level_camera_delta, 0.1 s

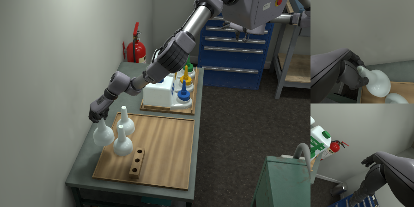R 457 904 1791, -12 77 63, -74 -49 46, 96, tips 15 -12 123, 26 105 124, 5 106 125, -16 106 122, -40 102 103. L -269 978 1087, 0 100 0, 94 0 35, 23, tips 15 -28 124, 22 -68 126, 5 -65 125, -12 -42 57, -27 -39 52. Base. Camera 1234, -1 63 77, 100 1 0

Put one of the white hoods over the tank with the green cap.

R500500500t500500500i500500500r500500500 L492475550499505500485t501485496i499508498m500507497r500500500l500500500 B500500500
